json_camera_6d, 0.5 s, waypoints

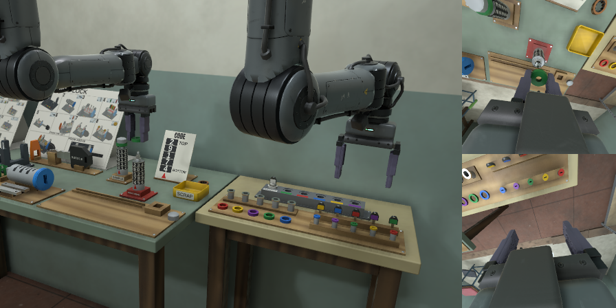R 286 48 799, -5 96 27, 90 16 -40, 94. L -270 -50 1068, -5 96 28, 95 13 -27, 32. Base. Camera 1244, 5 -96 -27
{"right": {"position": [0.286, 0.048, 0.799], "rotation": [0.430, -0.227, 0.874, 0.901, 0.163, -0.401], "gripper": 0.094}, "left": {"position": [-0.270, -0.050, 1.068], "rotation": [0.297, -0.249, 0.922, 0.954, 0.129, -0.272], "gripper": 0.032}, "base": [0.000, 0.000, 0.000]}

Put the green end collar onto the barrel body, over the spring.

{"right": {"position": [0.286, 0.048, 0.798], "rotation": [0.430, -0.226, 0.874, 0.901, 0.163, -0.401], "gripper": 0.094}, "left": {"position": [-0.272, -0.052, 1.075], "rotation": [0.296, -0.251, 0.922, 0.954, 0.131, -0.271], "gripper": 0.001}, "base": [0.000, 0.000, 0.000]}
